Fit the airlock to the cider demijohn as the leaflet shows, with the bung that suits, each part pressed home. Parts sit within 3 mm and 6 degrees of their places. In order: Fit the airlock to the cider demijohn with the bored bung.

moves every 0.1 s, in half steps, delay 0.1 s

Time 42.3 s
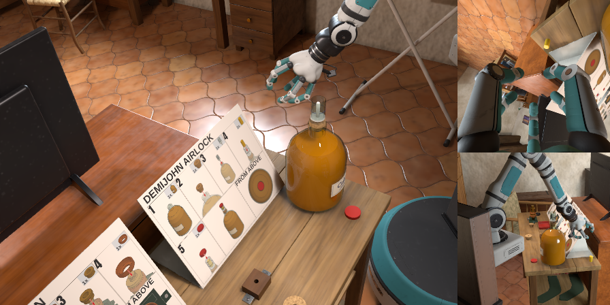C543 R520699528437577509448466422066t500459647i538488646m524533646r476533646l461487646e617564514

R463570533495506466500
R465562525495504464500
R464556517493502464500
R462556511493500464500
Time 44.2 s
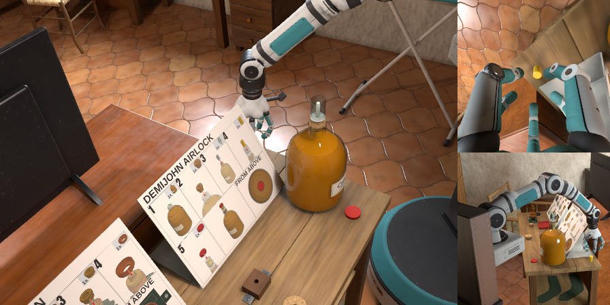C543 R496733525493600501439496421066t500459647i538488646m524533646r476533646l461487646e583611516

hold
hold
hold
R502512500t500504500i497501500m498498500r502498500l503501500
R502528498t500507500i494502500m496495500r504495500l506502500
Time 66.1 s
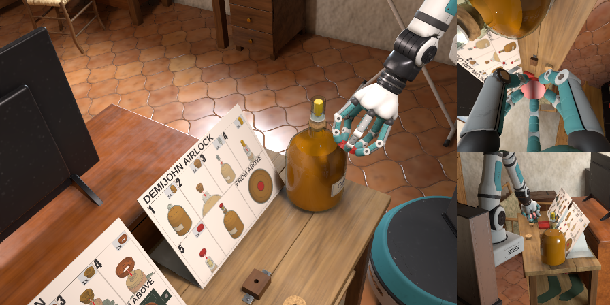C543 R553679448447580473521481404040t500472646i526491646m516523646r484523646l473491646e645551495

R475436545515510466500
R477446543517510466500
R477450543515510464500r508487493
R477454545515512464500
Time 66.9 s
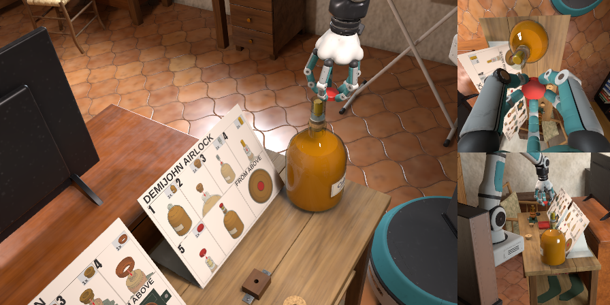C543 R544655468489599496499496400040t500472646i526491646m516523646r484523646l473491646e640552498

R485482548504512486500
R491496536502508494500
R497500520502504498500
hold
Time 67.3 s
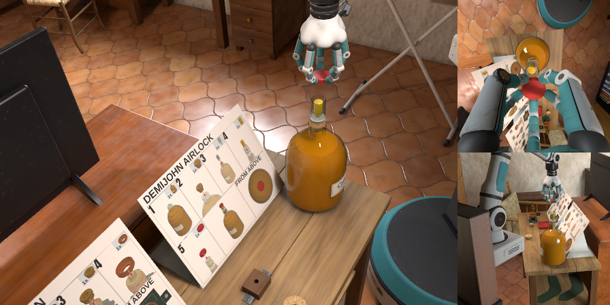C543 R540651478500600499491499400040t500472646i526491646m516523646r484523646l473491646e634554499

hold
hold
hold
hold
R502512502
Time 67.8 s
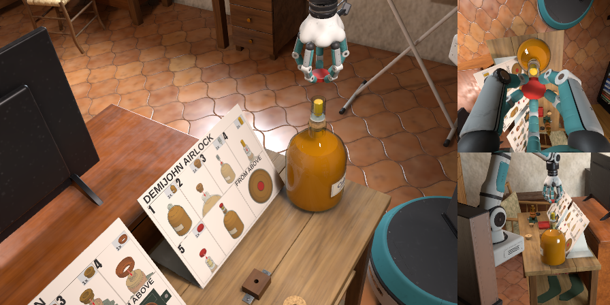C543 R540651479500600500490500400040t500472646i526491646m516523646r484523646l473491646e634554499

R502528502
R500540500
R500544500i485504493l512505495
R502544502
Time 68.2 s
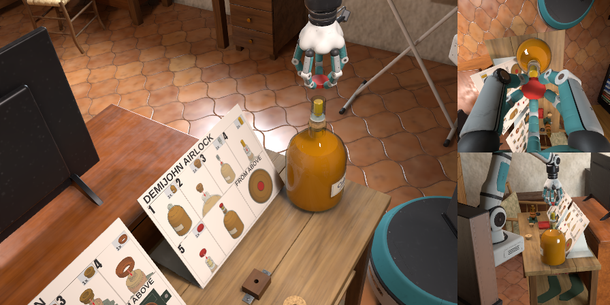C543 R540656478500600500490500400040t500472646i526491646m516523646r484523646l473491646e632555499

R504538502
R502530502
R502524502
R502518502
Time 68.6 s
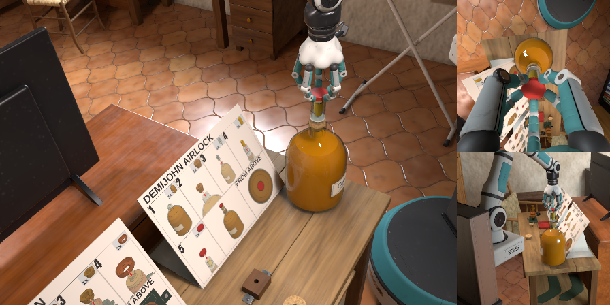C543 R540665478500600500490500400040t500472646i526491646m516522646r483523646l473491646e629557498

R502514502
hold
hold
R502498502
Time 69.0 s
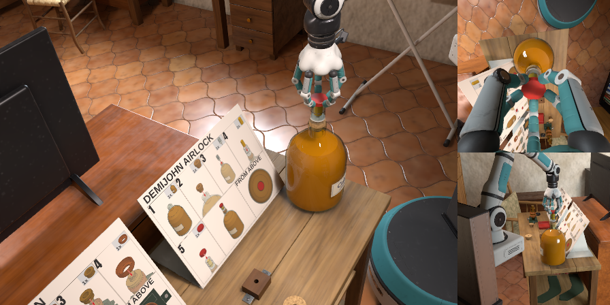C543 R540669478500600500490500400040t500472646i526491646m516522646r483523646l473491646e627557498

hold
hold
R502502504
R502508504
R502510502
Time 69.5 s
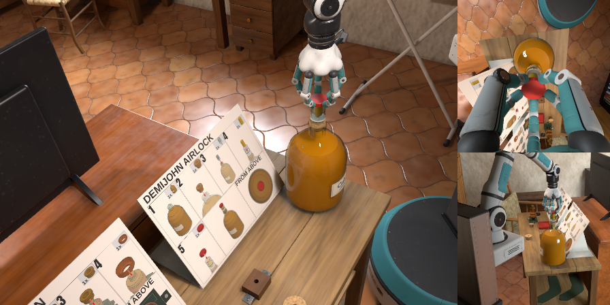C543 R540669478500600500490500400040t500472646i526491646m516522646r484523646l473491646e627557498

R502512502
R502516502
R502520502
R500498502500500500500
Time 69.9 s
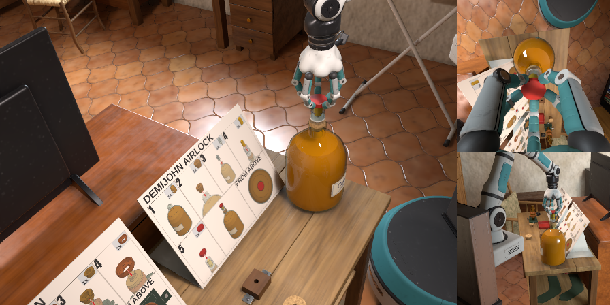C543 R540670478499600500490500400040t500472646i526491646m517522646r484523646l473491646e627558498

R502498502i486505494m491488494r509488494l514505494
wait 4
R504498502
R504494502
hold
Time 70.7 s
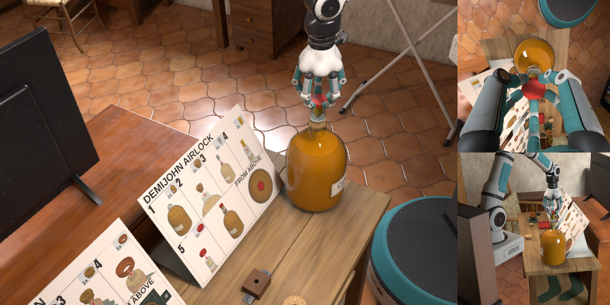C543 R540669478499600500490500400040t500472646i526491646m516522646r484523646l473491646e627558498

hold
R502498502498500498500t500505498i492503497m496494497r504494497l507502497
Rt500501500i499500500m500499500r501500500l501500500
Rt500499500i501500500m500501500r500501500l499500500
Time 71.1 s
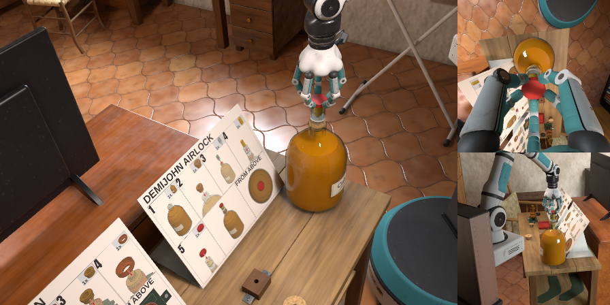C543 R540669478500600500490500400040t500472646i526491646m516522646r484523646l473491646e627558498

R502496502m500501500
R502494502t500499499i501500499m500501499r500500499l499500499
R502490502m501501500r499501500l499500500
R502478502t500495500i505498500m503504500r497504500l496499500
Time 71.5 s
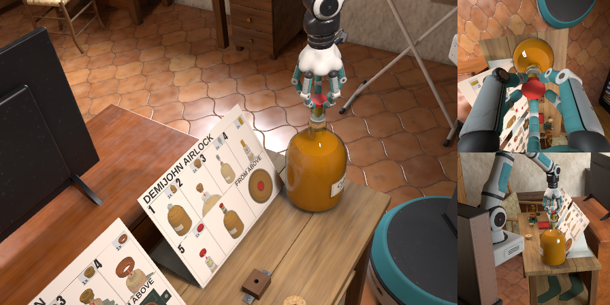C543 R540669478500600499490500400044t500470647i528490647m517524647r483524646l471490646e627558498

R504464504500498502500t500492500i508497500m505507500r495507500l492497500
R518458506498498510500t500489500i511497500m507509500r493509500l489497500
R534458511495500520500t500489500i511497500m507510500r492509500l488496500
R544464513493500530500t500489500i512497500m507510500r492510500l488496500
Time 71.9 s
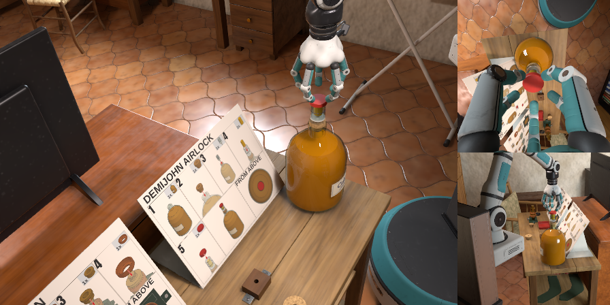C543 R541663478497600499491499400059t500462646i535488646m521530646r479530646l465488646e632555499

R544474511491500534500t500491500i510497500m506508500r494508500l491497500
R540482511491500536500
R538484511491500536500
R540486511493500536500
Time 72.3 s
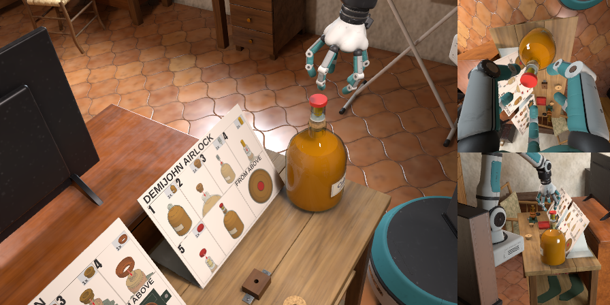C543 R549657480473596493492491401083t500450646i547485646m529540647r471540646l453485646e653548504

R540484511493500534500
R540484511493500530500
R538484511493500524500
R532484509496500516500
